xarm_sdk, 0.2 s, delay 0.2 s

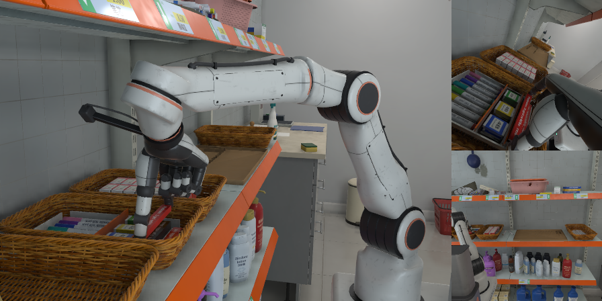R 527 289 72, 15 -7 -99, 3 -100 7, 92, tips 23 -10 176, 21 143 178, 9 63 92, -14 60 82, -31 58 74. Base. Camera 217 1053 357, 22 -96 -19, -97 -23 1
arm.set_servo_cartesian([527.3, 289.4, 71.8, 175.8, -8.5, 2.3])
arm.set_gripper_position(572)
arm.move_thumb(22.8, -10.1, 176.3)
arm.move_index(21.1, 142.5, 177.7)
arm.move_middle(9.2, 63.4, 91.8)
arm.move_ring(-14.4, 60.1, 81.8)
arm.move_little(-30.5, 58.1, 74.5)
base.move(0.0, 0.0, 0.0)

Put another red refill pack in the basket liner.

arm.set_servo_cartesian([527.5, 286.3, 70.9, 175.8, -8.5, 2.3])
arm.set_gripper_position(478)
arm.move_thumb(22.0, -1.1, 178.3)
arm.move_index(21.4, 134.7, 179.9)
arm.move_middle(9.3, 63.4, 91.8)
arm.move_ring(-14.5, 60.5, 81.2)
arm.move_little(-29.8, 57.9, 74.9)
base.move(0.0, 0.1, 0.0)
